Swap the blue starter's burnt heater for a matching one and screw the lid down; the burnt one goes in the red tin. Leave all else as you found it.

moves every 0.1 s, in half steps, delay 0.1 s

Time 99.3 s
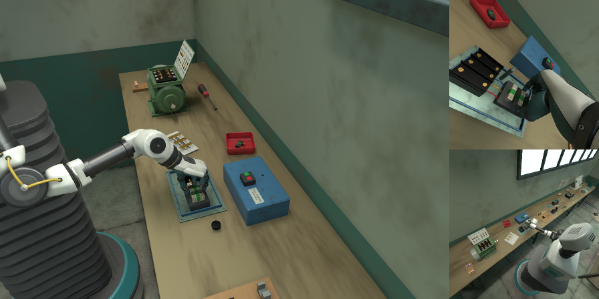C537 R475671427503600491595500531026t515518624i515574625m506545563r490542556l478542551e381627385

R498432502t500495500m500498507r500499507l501498506
R498434502m500500506l500499503
R498452502m500500504r500500504
R498472502t500501500m500500503l500500502
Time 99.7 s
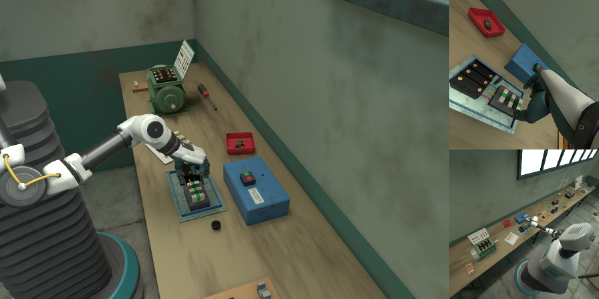C537 R475659427503600491595500531036t515511624i515582625m506543572r490540563l478539556e384622379

Rr500500502
hold
R500498502l501500502
hold
hold
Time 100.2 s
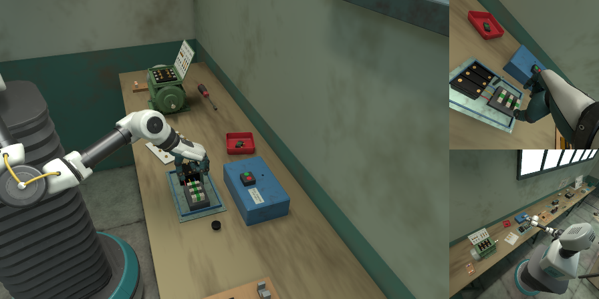C537 R475657427503600491595500531036t515512624i515582625m506543574r490540566l479539559e385621378

hold
Rt500497501i501504501m500500505
Rt500490501i503511501m499505523
Rt500483500i505517500m498529544
Rt500481498i506516499m498552542
Rt500486498i506512498m500554525
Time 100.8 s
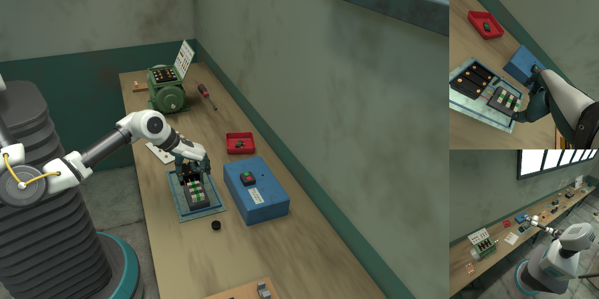C537 R475657427503600491595500532055t515502625i518594626m505550601r490540566l479539560e385621378

Rm503535506
Rm502516500
hold
R502496502t500505501i500494501m500494500
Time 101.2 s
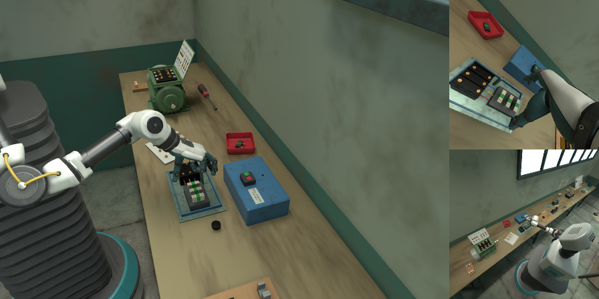C537 R475657427503600491595500532096t515488623i524605625m506604625r490540566l479539560e385621378

R516492503t500516502i500488501m500488500
R536486504502500498500t500516501i500489500m500488500
R564480505506500496500t500512500i500494499m500488500
R586476506508500494500t500509500i500492499m500488500
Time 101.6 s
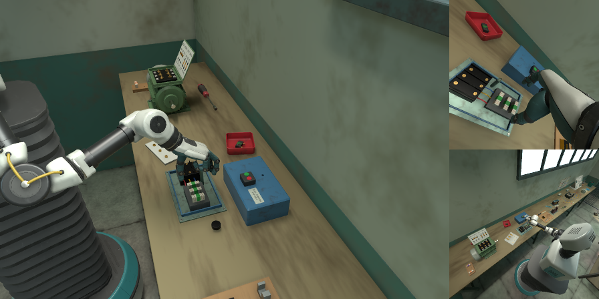C537 R479656427503600491595499532077t515501625i524593626m506595625r490540566l479539560e388621380

R602478509510500495500t500505500i500489500m500489500
R604484509510500495500t500505500i500490500m500495500
R606492510510500495500i500496500m500497500
R598496507508498494500t500503500i500498500m500498500
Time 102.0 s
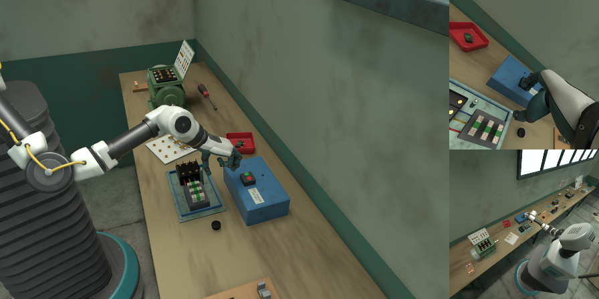C537 R498653428506600498595495531057t515510625i524582626m506582625r490540566l479539560e399619390

R578498506506498494500t500503500i500498500m500497500
R554498505504500496500t501513498i499492499m500492498r500500498l500500498
R526498503t500501500i500500499m501500500r499500500l500499500
Ri500503500m500502500r500500501l500500501
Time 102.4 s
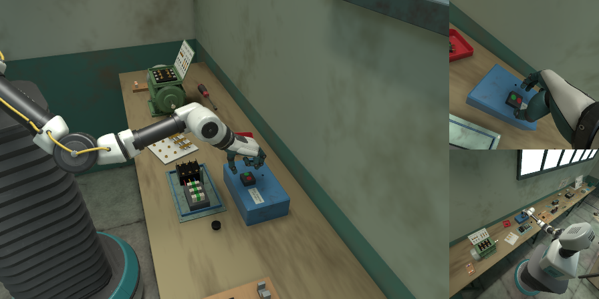C537 R515653430508600503594491532047t515516624i523578625m506578625r490540565l479539559e410614402

Rm500504501l500500501
R496496500500500498500
hold
hold
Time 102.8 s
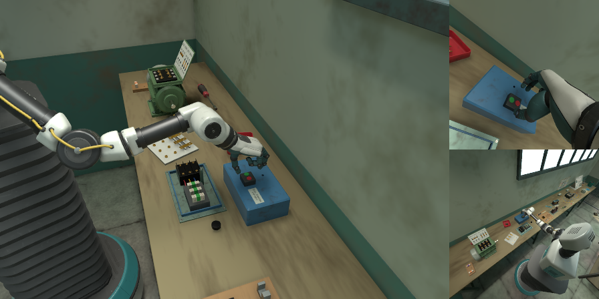C537 R516653430509600503594490532051t515514625i523580625m506580625r490540566l479539560e411614403

R498514502
R496530502
R496538502
R496534502
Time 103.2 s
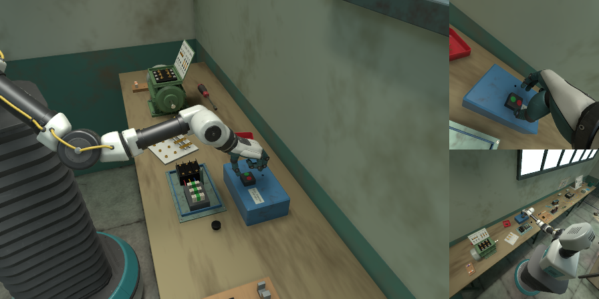C537 R516656430509600503594490532051t515514625i523580625m506580625r490540566l479539560e410614404

R496528502
R496522502
R496510500
hold
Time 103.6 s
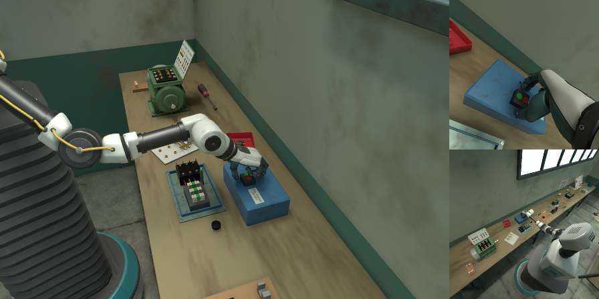C537 R516663430509600503594490532051t515514625i523580625m506580625r490540566l479539560e410615406

hold
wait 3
R496494498
hold
hold
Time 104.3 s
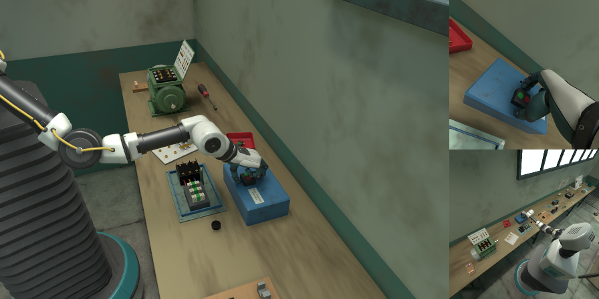C537 R516664430509600503594490532051t515514625i523580625m506580625r490540566l479539560e410615406

hold
Rt500506500i500495500m500495500
hold
Rt500506500i500495500m500495500
Rt500505500i500495500m500495500
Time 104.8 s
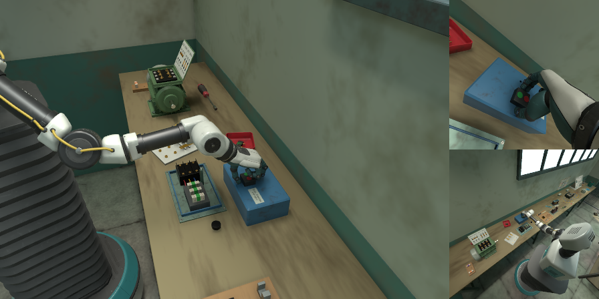C537 R516663430509600503594490532044t515518625i523577625m506576625r490540566l479539560e409615406

Rt500504500i500495500m500495500
Rt500504500i500495500m500495500
Rt500501500i500499500m500499500
Rt501515497i500494499m500494498r500500498l500500499
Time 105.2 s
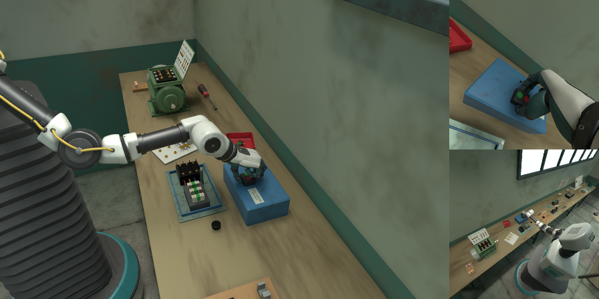C537 R516663430509600503594490532036t515521625i524572626m506572626r490540566l479539560e409615406

Rt503529491i499488497m500488495r500500497l500500497
Rt504537486i498482495m499482493l501500497
Rr500500497
R496484502t503536486i498480494m499481493r500500497l501501498
R496468502l501500498
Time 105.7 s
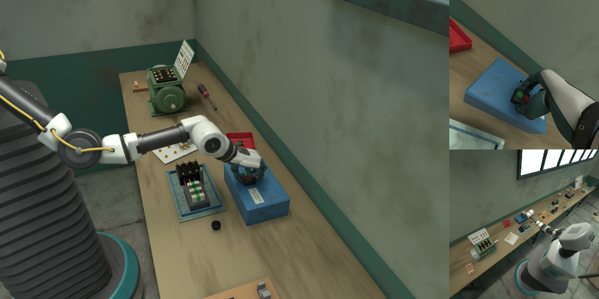C537 R516664430509600503594490532032t515524624i524571625m506571625r490540562l479539556e409616406

R498446500r500500497l500500498
R498426500
R496402500t504536486r499500497l500500498
R490392501
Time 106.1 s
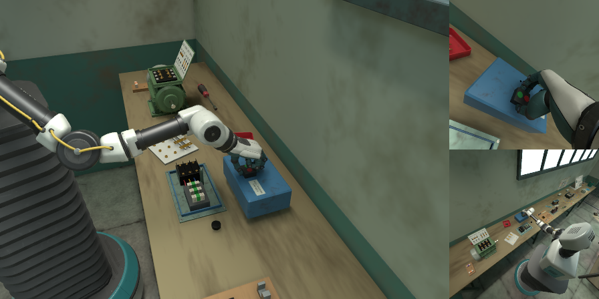C537 R516653430509600503594490531032t515524624i524571625m506571625r491540559l479540554e410614403

R460406504
R423432510r500501498l500501499
R395464515
R383482516
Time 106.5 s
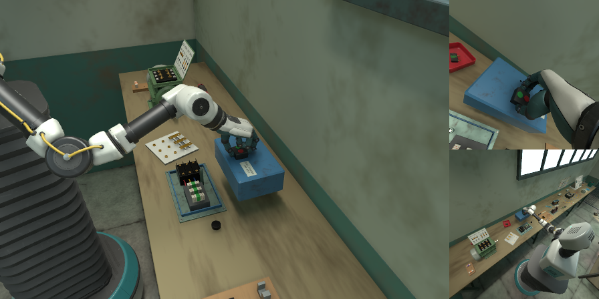C537 R506637431510599503594490531032t515524624i524571625m506571625r490541557l478540552e408613394

R379496518r500502499l500501499
R379498518
R383498518
R389498516
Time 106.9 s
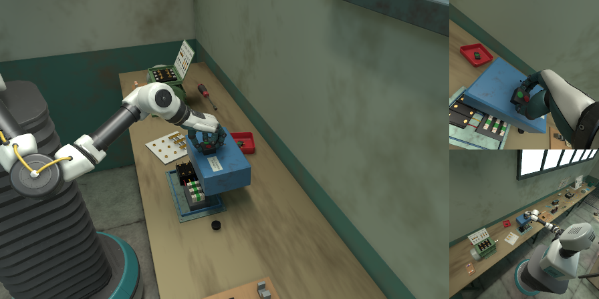C537 R483636434510599503594489531032t515524624i524571625m506571625r490542556l478541551e396614378

R409498515
R435498513
R466498508
hold
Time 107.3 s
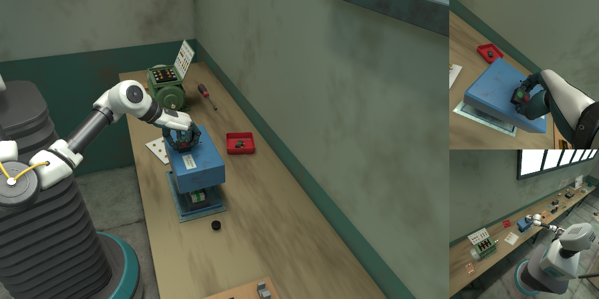C537 R467636437510599503594490531032t515524624i524571625m506571625r490543556l478541551e388613369

hold
R500498502
hold
hold
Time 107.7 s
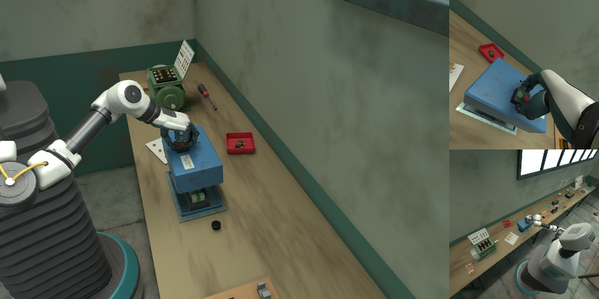C537 R466636436509600503594490531032t515524624i524571625m506571625r490543556l478541551e388612368

R498516506
R498538506500502500500
R500566504500502502500
R500582504
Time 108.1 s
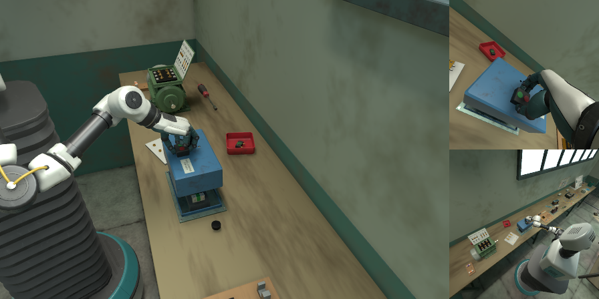C537 R466641437509600503595490531032t515524624i524571625m506571625r490543556l478541551e385616371

R500582502
R498568502
R498544502
R498528502
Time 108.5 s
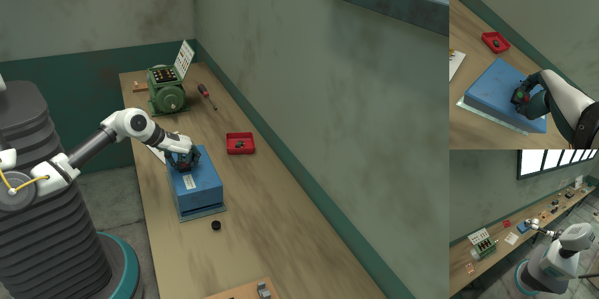C537 R466657437508600503595491531032t515524624i524571625m506571625r490543556l478541551e377625379

R498518502
R500514502
R498516502
R500512502
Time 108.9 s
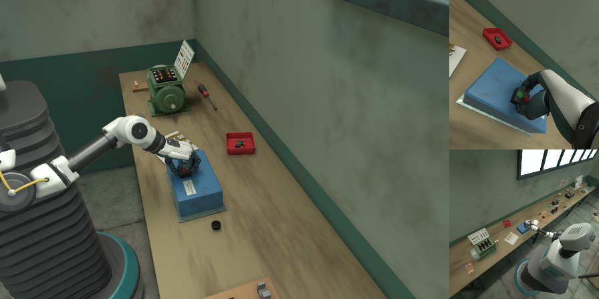C537 R466662437508600503595491531032t515524624i524571625m506571625r490543556l478541551e375627381

R498508502
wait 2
Rt503519495i498490498m500490497
R498504502t500499500i500499500m500499500
Rt500498500i500502500m500502500
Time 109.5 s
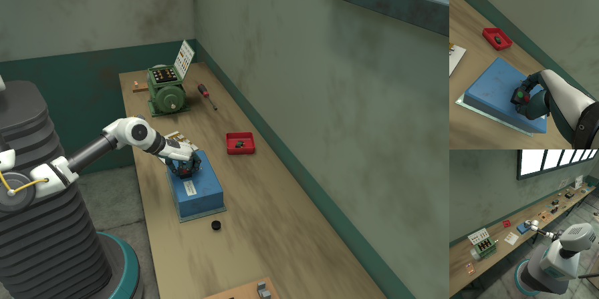C537 R466662437509600503595490531032t515524624i524571625m506571625r490543556l478541551e374628382

R498500500t500497500i501504500m500504500
R498492500t500490500i500510500m500510500r500499502l500499501
R500478500500496502500t500489500i500510500m500510500r500497503l500499504
R509464488500490502500t500493500i499504500m500504500r500498506l500499503
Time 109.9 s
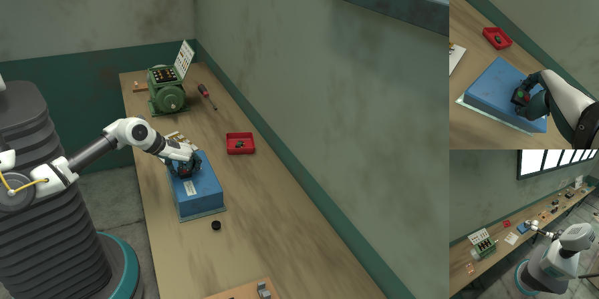C537 R466662437509600503595491531043t515519625i524576626m507577625r490542556l478541551e374627381

R520458471498486502500t500499500r500499504l501499505
R537470442498480502500r500500503l501499504
R554486419498478504500i500499500r500500502l501499504
R563496405498476506500t500501500r500500502l500500502
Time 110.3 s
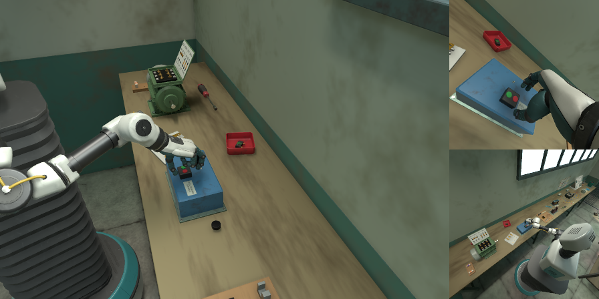C537 R470656431507600503592492540053t515512625i523581626m506581626r490540562l479539557e382615368

R565498403498476504500r500500502
R565498403496476504500r500500502l500500501
R563504405496476504500r500500502
R550528425498476504500
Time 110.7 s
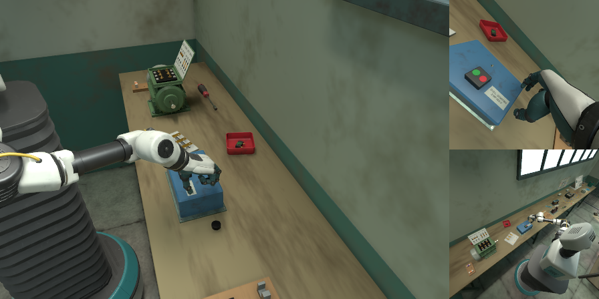C537 R483656411503600502584496554052t515513625i524580626m506581626r490540565l478539559e394590355

R533558450498476504500
R513570477498478502500
R502556496498484502500
R498532504
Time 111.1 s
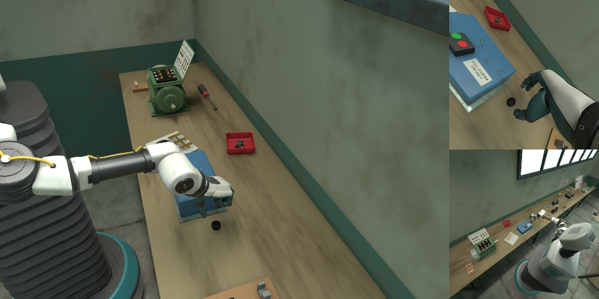C537 R491666399500600501574499567052t515513625i524580626m506581626r490540566l478539560e398598362

R498510504
hold
hold
R500516500t500505500i500495500m500495500
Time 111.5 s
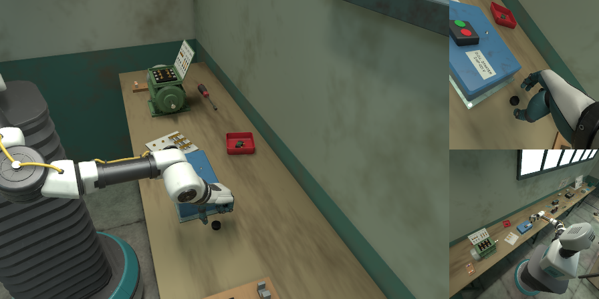C537 R491670399500600500572500569052t515513625i524580626m506581626r490540566l478539560e398602366

R504534502
R502544504t500505500i500496500m500495500
R502540504t501508499i500496499m500496499r500500499l500500499
R498534502t501500500i500499500m500499500r500501500l501500500
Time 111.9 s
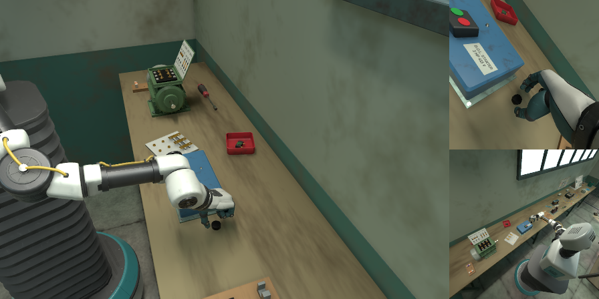C537 R491676399500600500572500569043t515518625i524576626m506576626r490540566l478539560e399606371

R498524502t500499500
Rr500500501
R498502502
hold
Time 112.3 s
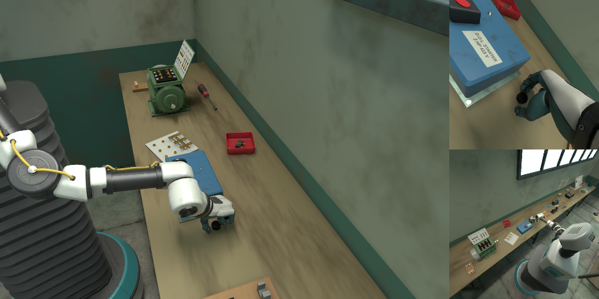C537 R491682399500600500572500569041t515519624i524575626m506575625r490540566l479539560e399609375

hold
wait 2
Rt500505500i500494500m500495500
hold
Rt500505500i500494500m500495500
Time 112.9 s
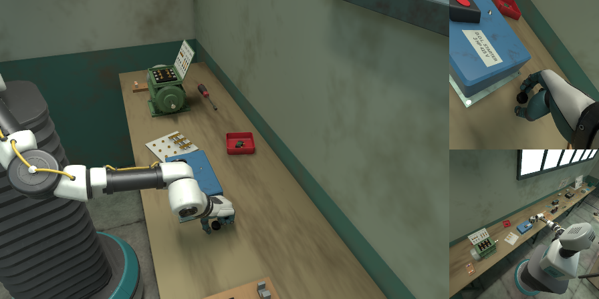C537 R491682399500600500572500569039t515520624i524573626m506574626r490540566l479539560e399610375

Rt500504500i500494500m500495500
Rt500504500i500494500m500495500
Rt500504500i500494500m500494500
Rt499500500i500498500m500494500
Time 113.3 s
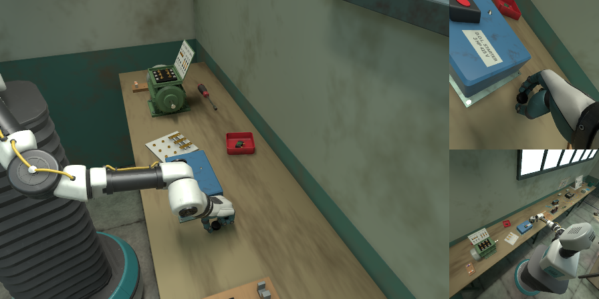C537 R491682399500600500572500569025t515525625i524565626m506566626r490540566l479539560e399610375

Rt500502499i500498499m500499499
Rt501511497i499495498m500497498r500500499l500500499
Rt502519495i499492498m499494497r500500497l500500497
R498494502500498500500t502520494i499490497m499492496
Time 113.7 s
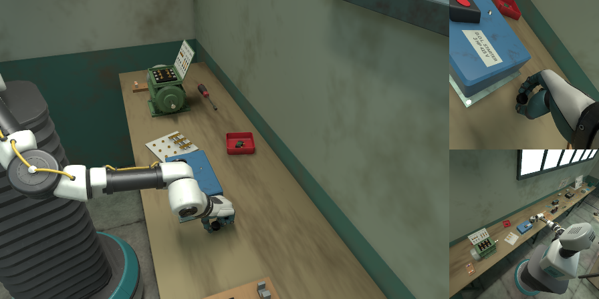C537 R491682399500600500572500569023t515526624i524563625m507564625r490540566l479539559e399610375

R498482502500492500500m500491497r500500497l501500497
R498466500500486500500i498489497r500500497l501500497
R498444500500476500500t502519495m500491497r500500497
R496430500500468500500r500500497l500500498
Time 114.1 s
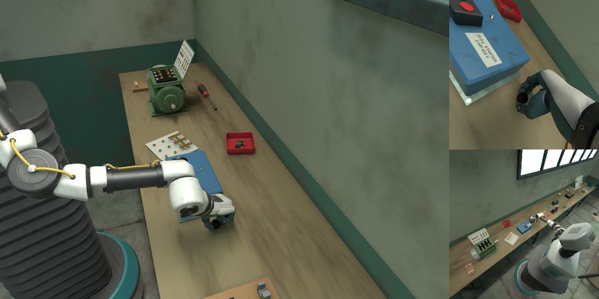C537 R492680399500600500569500573021t515528624i524563626m507564625r491540562l480539556e400608374

R498418502500462498500t502521494i498488496m499490496r500500497l500500498
R498418504500460500500
R495426512500460500500r499501498l500501498
R493440522500460500500
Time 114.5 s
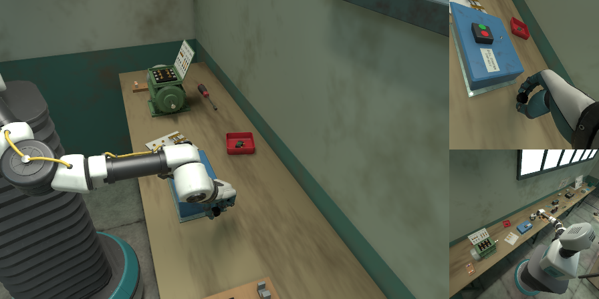C537 R491665399500600500549500587020t515528624i524563626m506564625r491540559l479539553e404599369

R488456529500458500500
R486472535500460502500r500501499l500501499
R486484543500460502500
R485492549500460500500
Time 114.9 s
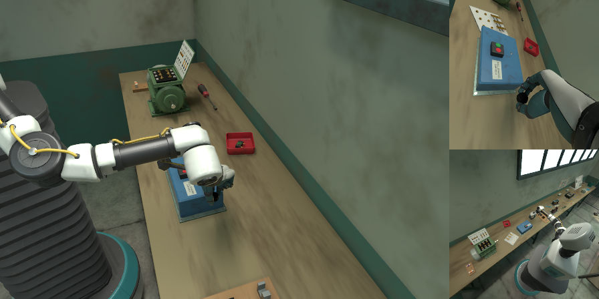C537 R490656404500600500523500597020t515528624i524563626m506564625r490541557l479540552e408598373

R483496551500462500500r500502499l500501500
R481496553500460500500
R481496553500460500500
R481498553500460500500
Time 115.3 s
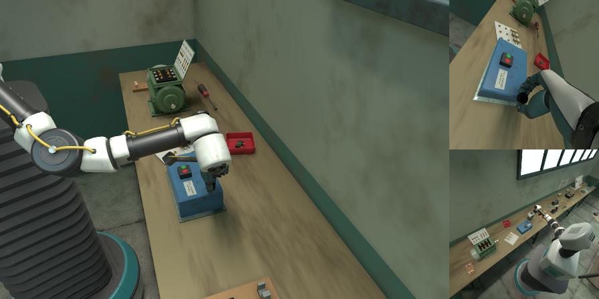C537 R487656414500600500495500600020t515528624i524563626m506564625r490543556l478542551e413601383

R483498551498462500500
R483496553498460500500
R481494551500460500500
R481496551500460500500
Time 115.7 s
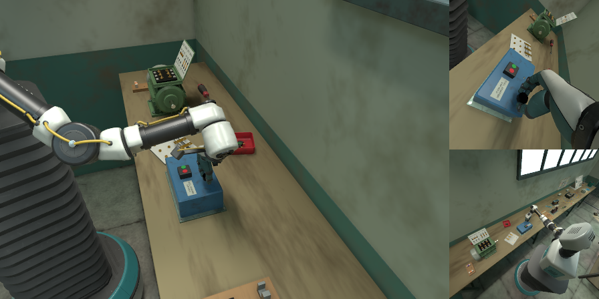C537 R485656425500600500468500595020t515528624i524563626m506564625r490543556l478542551e417604396

R481496551500460500500
R481496553500460500500
R481496553500460500500
R481498551498462500500
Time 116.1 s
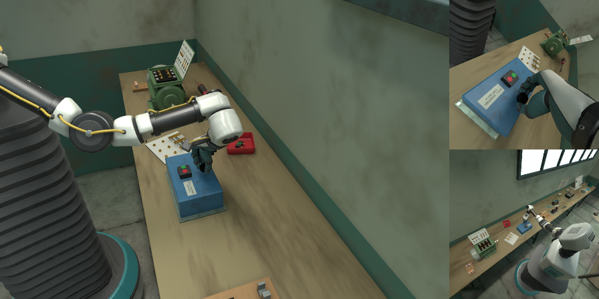C537 R482656435500600501443500582020t515528624i524563626m506564625r490543556l478542551e420604409

R484502541498468500500
R486510529500476500500
R491514516500486500500
R494514508
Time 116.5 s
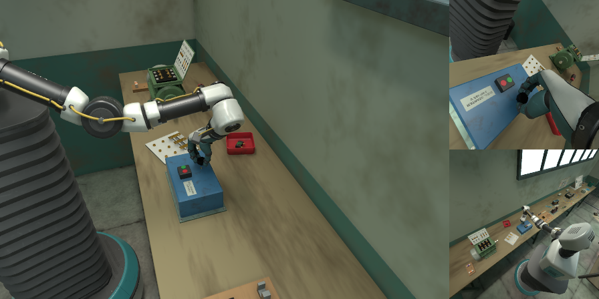C537 R479657444500600500426500567020t515528624i524563626m506564625r490543556l478542551e422601421

R496508502
hold
R496496500
hold
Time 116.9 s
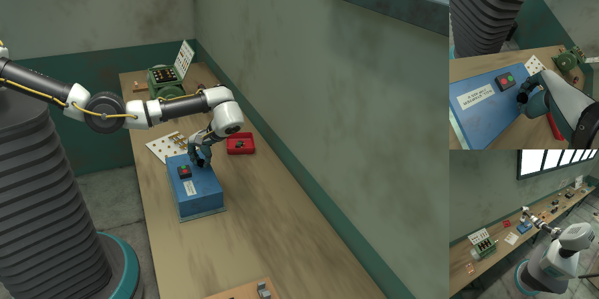C537 R479660444500600500424500565020t515528624i524563626m506564625r490543556l478542551e423600424

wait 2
R494496500
hold
R494500500
R494502500
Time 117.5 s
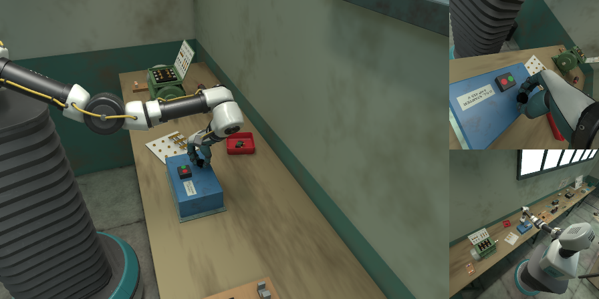C537 R479660444500600500424500565020t515528624i524563626m506564625r490543556l478542551e423601423

R494502500
R496502500
R496502502
R496502502
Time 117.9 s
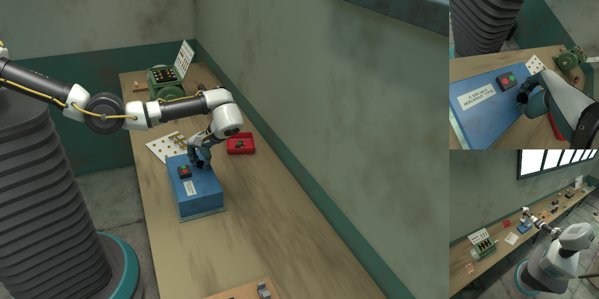C537 R479662444500600500424500565020t515528624i524563626m506564625r490543556l478542551e423601423

hold
hold
hold
R498496500500522500500
R500498500500544500500
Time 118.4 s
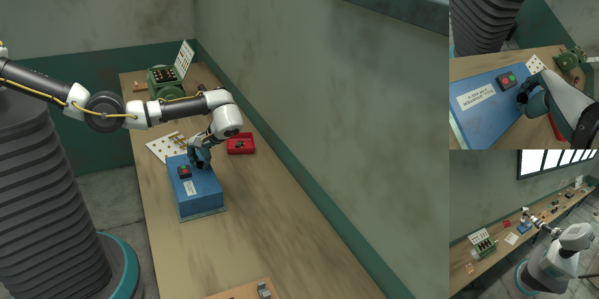C537 R479662444500600500424500565020t515528624i524563626m506564625r490543556l478542551e423600424

R500498500500568498500
R500498498500584498500t503520494i497487496
R498498500500598498500
R498498500500604500500
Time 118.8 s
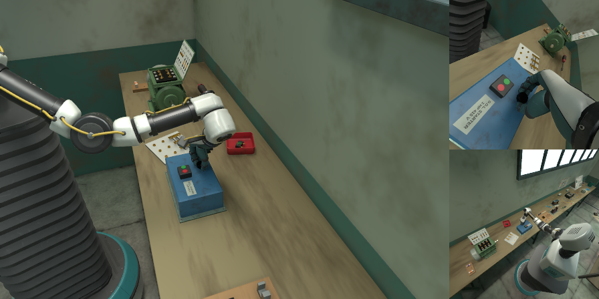C537 R479662444500600500456500590020t516528624i524563626m506564625r490543556l478542551e415610410

R498498500502604500500
R498498500502604500500
R498498500500602498500
R498498500500600498500
